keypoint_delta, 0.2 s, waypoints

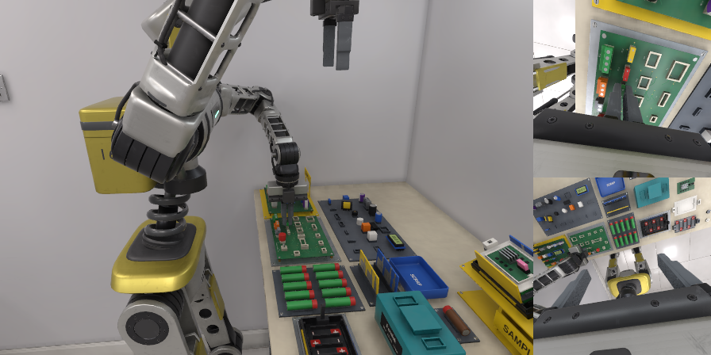R 124 26 660, 0 100 0, 3 0 -100, 110. L 49 484 915, 0 100 0, 100 0 8, 5. Base. Camera 523, -1 35 94, 100 3 0

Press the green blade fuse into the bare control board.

L500511501496500499506500500 B500500500
